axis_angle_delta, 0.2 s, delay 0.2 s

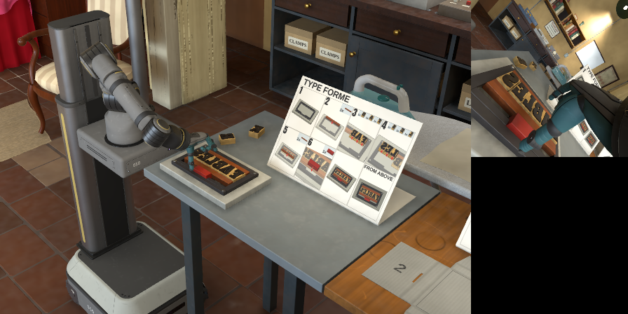R 473 15 84, 14 34 -93, -2 94 34, 62, tips 18 -17 101, 13 77 105, 5 37 62. Base. Camera 1641 -960 1044, -62 58 -53, 68 73 0

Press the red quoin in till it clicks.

position: -3.3 -0.1 6.7; rotation: 0.89 -0.44 0.14 0.2; gripper: 4.4; thumb: -0.6 1.8 0.4; index: 0.0 0.1 0.0; middle: 0.0 0.0 -0.1
base: 0.0 0.0 0.0
